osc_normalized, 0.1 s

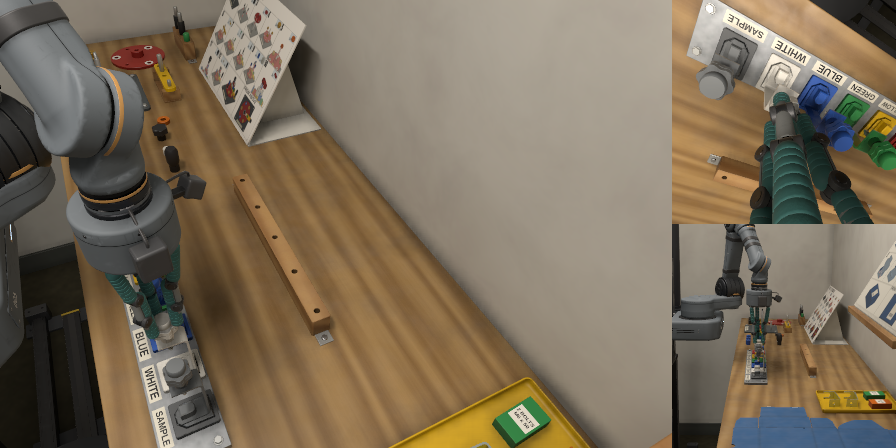R 311 -105 146, 0 0 -100, -94 33 0, 21. Base. Camera 318 -529 672, 36 63 -69, 89 -46 4

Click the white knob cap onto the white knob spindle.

[0.000, 0.000, -0.012, 0.000, 0.000, 0.000, 0.99, 0.000, 0.000, 0.000]
